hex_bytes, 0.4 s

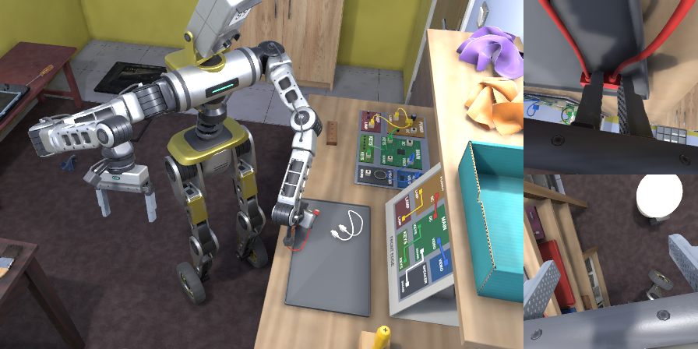R -319 826 703, 2 95 -31, -97 9 22, 110. L 146 1146 970, 40 70 60, -83 0 56, 16. Base. Camera 1167, 0 70 71, 100 0 0

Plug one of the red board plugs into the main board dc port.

8008008008008008000007887F478D800800800FFF800800800
